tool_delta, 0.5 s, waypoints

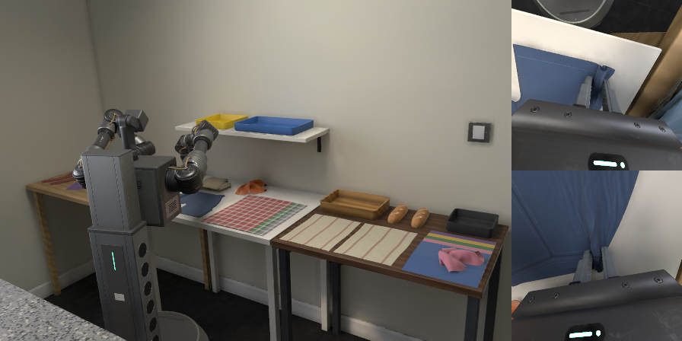R -400 830 2445, 0 100 0, -82 0 57, 19. L -590 831 2300, 0 100 1, -82 0 57, 19. Base. Camera 1645, -2 29 96, 100 6 0

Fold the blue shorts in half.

R499492503500500500487 L500493502500501500487 B500500500
